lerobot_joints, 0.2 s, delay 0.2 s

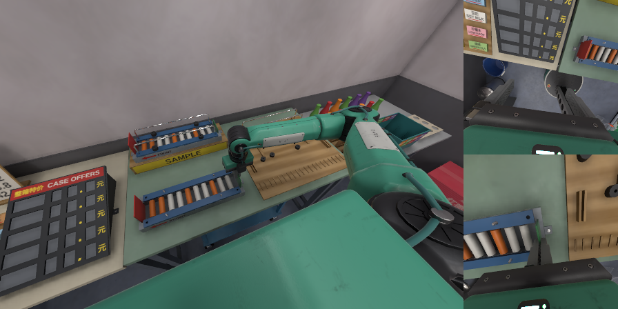R joints 72 49 -90 123 -107 85 76, 448 -184 916, -1 0 -100, 0 -100 0, 3. L joints 19 103 -1 132 112 -95 41, 352 413 1173, 0 0 -100, 0 -100 0, 110. Torso joints 690. Base. Head -22 50. Camera 125 -28 1476, 59 -24 -77, -37 -93 0
{"right_j1.pos": 71.8, "right_j2.pos": 48.5, "right_j3.pos": -90.0, "right_j4.pos": 123.3, "right_j5.pos": -107.4, "right_j6.pos": 85.4, "right_j7.pos": 75.7, "right_grip.pos": 2, "left_j1.pos": 19.3, "left_j2.pos": 103.5, "left_j3.pos": -1.1, "left_j4.pos": 132.3, "left_j5.pos": 112.0, "left_j6.pos": -94.7, "left_j7.pos": 40.8, "left_grip.pos": 100, "t1.pos": 689.8, "forward.pos": 0.0, "left.pos": 0.0, "turn_left.pos": 0.0, "pan.pos": -22.0, "tilt.pos": 49.9}

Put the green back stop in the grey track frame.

{"right_j1.pos": 71.6, "right_j2.pos": 48.6, "right_j3.pos": -90.1, "right_j4.pos": 123.1, "right_j5.pos": -107.5, "right_j6.pos": 85.1, "right_j7.pos": 75.0, "right_grip.pos": 0, "left_j1.pos": 19.2, "left_j2.pos": 103.5, "left_j3.pos": -1.0, "left_j4.pos": 132.3, "left_j5.pos": 112.0, "left_j6.pos": -94.7, "left_j7.pos": 40.9, "left_grip.pos": 100, "t1.pos": 689.8, "forward.pos": 0.0, "left.pos": 0.1, "turn_left.pos": 0.0, "pan.pos": -21.9, "tilt.pos": 49.9}
